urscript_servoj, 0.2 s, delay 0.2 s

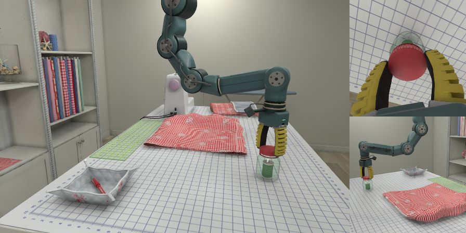R joints 14 -11 36 77 0 -102 -52, 334 -149 97, 0 -1 -100, -61 79 0, 57. Torso joints 540. Base. Camera 192 -935 392, -21 95 -24, 98 22 0
servoj([0.2486, -0.1897, 0.6268, 1.3362, -0.0085, -1.7758, -0.9026])
rq_move(96)
set_torso([0.540])
set_base([0.000, 0.000, 0.0000])

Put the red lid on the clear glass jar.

servoj([0.2547, -0.1947, 0.6159, 1.3204, 0.0045, -1.7537, -0.0661])
rq_move(125)
set_torso([0.539])
